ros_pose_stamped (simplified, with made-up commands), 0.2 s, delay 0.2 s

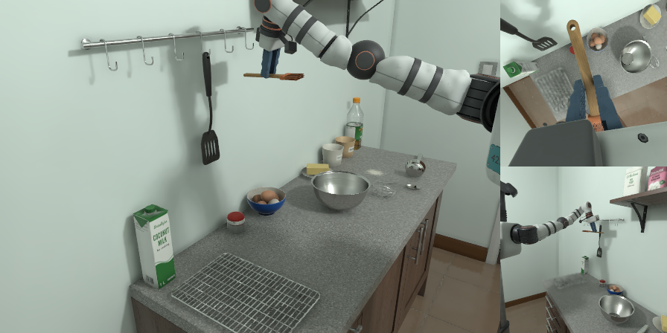R 489 -493 556, 10 -33 -94, -79 -60 13, 17. Camera 680 589 721, -12 -92 -38, -99 14 -3
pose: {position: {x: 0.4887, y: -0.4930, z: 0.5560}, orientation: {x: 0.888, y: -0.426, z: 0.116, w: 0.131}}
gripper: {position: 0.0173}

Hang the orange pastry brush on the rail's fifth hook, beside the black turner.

pose: {position: {x: 0.4969, y: -0.5062, z: 0.6332}, orientation: {x: 0.870, y: -0.403, z: 0.252, w: 0.132}}
gripper: {position: 0.0000}
